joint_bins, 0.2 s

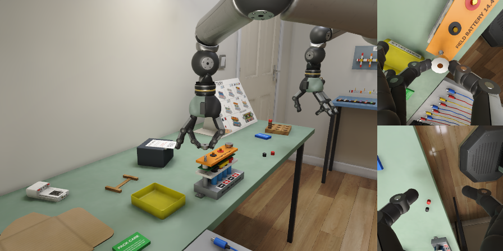R joints 112 35 -116 121 -70 9 -6, 448 -159 176, 0 -1 -100, -100 1 0, 62, tips 0 -41 138, 23 102 129, 0 39 140, -23 101 131. L joints 114 67 -122 103 -78 7 163, 479 429 164, -1 0 -100, -78 -62 0, 20, tips 0 20 145, 23 -78 145, 0 -18 146, -23 -78 145. Torso joints 744. Base. Camera -48 949 428, 73 -63 -27, -66 -75 -1

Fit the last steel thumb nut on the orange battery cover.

128 128 128 128 128 128 128 126 128 128 128 128 128 128 128 128 128 128 128 128 128 129 128 129 128 128 129 11 128 128 128 128 128 128 128 128 128 128 128 128 128 128 128 128
